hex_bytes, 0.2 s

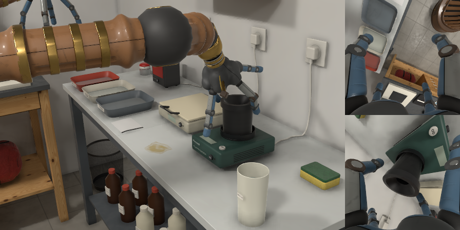R 183 462 1219, 39 86 33, -66 1 75, 137, tips 0 -79 179, 145 0 158, 0 78 179, -146 0 158. L -495 259 1637, 5 100 2, 17 1 -99, 195, tips 0 110 179, 110 0 179, 0 -110 179, -110 0 179. Camera 633, -2 37 93, 100 4 0

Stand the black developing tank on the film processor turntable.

7EF7FC65180080080034F8007DF8017F48008048008228008008008007FB8007FF800800800000800800800800800800800800800800800800
